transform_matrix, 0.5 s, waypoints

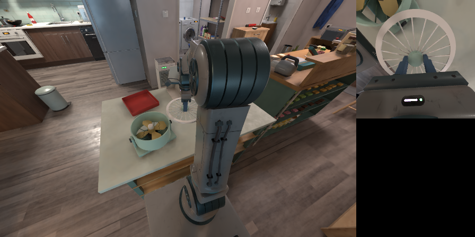R 455 -109 166, 0 -1 -100, 93 -36 0, 40. Base. Head -22 46. Camera -2 119 599, 64 -26 -72, -38 -93 0
matrix: 0.357 0.934 0.001 0.455 0.934 -0.357 -0.007 -0.109 -0.006 0.003 -1.000 0.166; gripper: 0.040
base: 0.000 0.000 0.000
head: -0.388 0.805

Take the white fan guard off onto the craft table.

matrix: 0.847 0.531 0.001 0.463 0.531 -0.847 -0.012 -0.180 -0.006 0.011 -1.000 0.074; gripper: 0.030
